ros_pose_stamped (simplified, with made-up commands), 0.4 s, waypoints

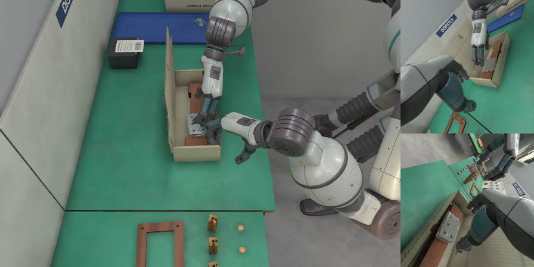R 679 154 930, 41 7 -91, -6 100 4, 102, tips 20 -3 153, 30 122 154, 6 118 154. L 601 370 1006, 25 0 -97, -71 68 -18, 69, tips 21 -13 153, 30 -103 155, 6 -103 154. Base. Camera 673 900 1790, 0 -59 -80, -100 0 0
right_pose: {position: {x: 0.6788, y: 0.1536, z: 0.9298}, orientation: {x: -0.026, y: 0.977, z: 0.028, w: 0.211}}
right_gripper: {position: 0.1022}
right_thumb: {thumb_x: 0.0202, thumb_y: -0.0026, thumb_z: 0.1533}
right_index: {index_x: 0.0304, index_y: 0.1220, index_z: 0.1541}
right_middle: {middle_x: 0.0055, middle_y: 0.1179, middle_z: 0.1545}
left_pose: {position: {x: 0.6005, y: 0.3705, z: 1.0063}, orientation: {x: -0.399, y: 0.909, z: -0.048, w: 0.114}}
left_gripper: {position: 0.0694}
left_thumb: {thumb_x: 0.0211, thumb_y: -0.0130, thumb_z: 0.1530}
left_index: {index_x: 0.0300, index_y: -0.1031, index_z: 0.1548}
left_middle: {middle_x: 0.0059, middle_y: -0.1025, middle_z: 0.1541}
base: {forward: 0.0000, left: 0.0000, turn_left: 0.000}

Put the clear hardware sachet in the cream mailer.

right_pose: {position: {x: 0.6784, y: 0.1537, z: 0.9315}, orientation: {x: -0.026, y: 0.977, z: 0.027, w: 0.209}}
right_gripper: {position: 0.1031}
right_thumb: {thumb_x: 0.0214, thumb_y: -0.0039, thumb_z: 0.1533}
right_index: {index_x: 0.0294, index_y: 0.1203, index_z: 0.1542}
right_middle: {middle_x: 0.0056, middle_y: 0.1194, middle_z: 0.1545}
left_pose: {position: {x: 0.6007, y: 0.3702, z: 1.0062}, orientation: {x: -0.399, y: 0.909, z: -0.048, w: 0.114}}
left_gripper: {position: 0.0692}
left_thumb: {thumb_x: 0.0213, thumb_y: -0.0124, thumb_z: 0.1532}
left_index: {index_x: 0.0300, index_y: -0.1024, index_z: 0.1542}
left_middle: {middle_x: 0.0059, middle_y: -0.1026, middle_z: 0.1541}
base: {forward: 0.0001, left: 0.0000, turn_left: 0.000}
